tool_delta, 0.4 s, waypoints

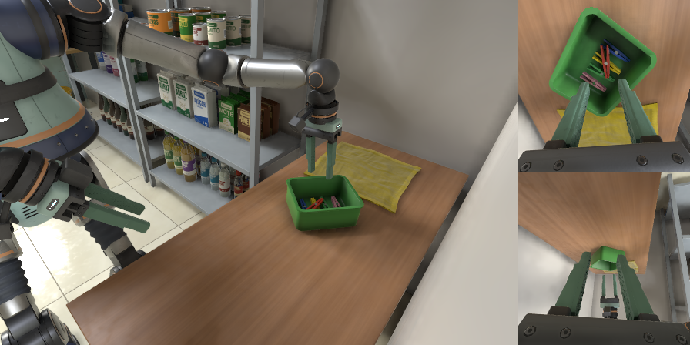R -189 335 359, 63 71 33, -46 1 89, 36. L 161 395 598, 12 99 -2, -73 10 68, 40. Camera 523, 1 56 83, 100 -3 0

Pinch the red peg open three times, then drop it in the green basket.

R500500500500500500500 L499499490500500500500
